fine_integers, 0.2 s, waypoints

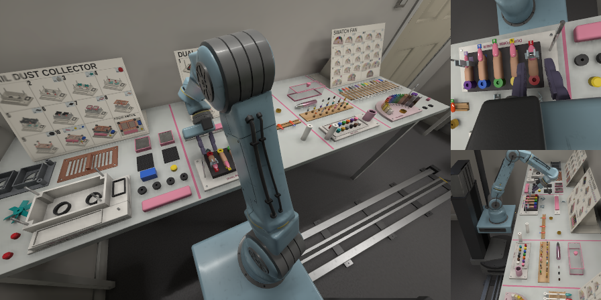R 375 49 92, -76 -4 -65, -5 100 0, 28. Base. Camera 12 154 502, 61 -25 -75, -38 -92 0
37471,4903,9151,528,-22800,281,2782,0,0,0

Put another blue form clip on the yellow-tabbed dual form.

41669,5618,8584,3048,-24211,1059,2783,3,3,0
